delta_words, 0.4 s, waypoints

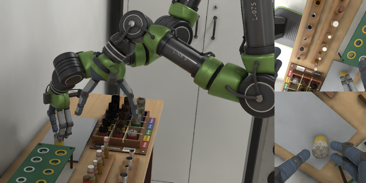R -214 601 1201, 0 100 0, 59 0 -81, 34, tips 0 -26 146, 12 25 147, -12 25 147. L -57 453 1042, 0 100 0, -99 0 -13, 126, tips 0 75 145, 12 -74 147, -12 -74 147. Base. Camera 675, 2 36 93, 100 -5 0

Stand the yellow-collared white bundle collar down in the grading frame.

R down 13 tipaway 0 close 1t500500500i500500500m500500500 L right 0 tipaway 0
